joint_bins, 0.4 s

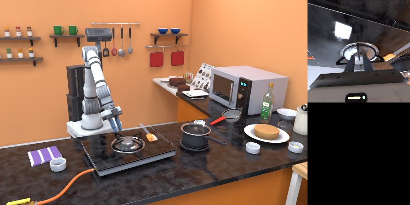R joints 14 7 115 23 31 -41, 581 -87 123, 50 8 -86, -16 99 0, 24. Torso joints 381. Base. Camera 1719 -753 740, -73 59 -33, 62 78 2

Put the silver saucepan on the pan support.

142 103 134 106 144 165 56 128 128 128 128
